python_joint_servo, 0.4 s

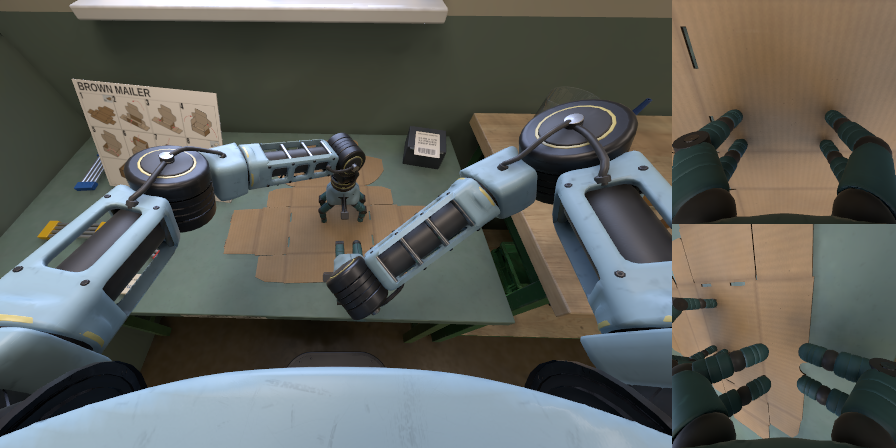R joints 94 13 -123 130 -134 79 127, 336 -28 45, 47 1 -88, -88 -2 -48, 25, tips 19 -21 109, 19 20 109, -19 20 109, -19 -21 109. L joints 80 2 -103 61 -94 72 152, 518 -18 17, 4 0 -100, -2 100 0, 85, tips 19 51 131, 19 -51 131, -19 -50 131, -19 50 131. Torso joints 692. Base. Head 0 57. Camera 120 0 579, 54 0 -84, 0 -100 0
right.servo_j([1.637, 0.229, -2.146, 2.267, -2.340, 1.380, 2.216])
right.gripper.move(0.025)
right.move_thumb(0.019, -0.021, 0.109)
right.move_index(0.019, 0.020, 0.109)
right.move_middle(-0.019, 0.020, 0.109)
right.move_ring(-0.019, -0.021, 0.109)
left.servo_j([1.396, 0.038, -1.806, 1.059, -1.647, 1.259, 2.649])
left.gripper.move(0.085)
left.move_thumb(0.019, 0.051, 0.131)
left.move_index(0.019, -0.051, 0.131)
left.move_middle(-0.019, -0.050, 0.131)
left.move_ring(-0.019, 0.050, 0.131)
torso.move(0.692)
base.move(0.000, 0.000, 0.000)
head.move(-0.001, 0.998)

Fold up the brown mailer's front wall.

right.servo_j([1.565, 0.189, -2.229, 2.184, -2.431, 1.332, 2.250])
right.move_thumb(0.019, -0.020, 0.109)
right.move_index(0.019, 0.021, 0.109)
left.servo_j([1.383, 0.044, -1.818, 1.071, -1.663, 1.235, 2.667])
left.gripper.move(0.071)
left.move_thumb(0.020, 0.044, 0.132)
left.move_index(0.019, -0.042, 0.132)
left.move_ring(-0.019, 0.050, 0.132)
torso.move(0.689)
head.move(0.000, 0.998)
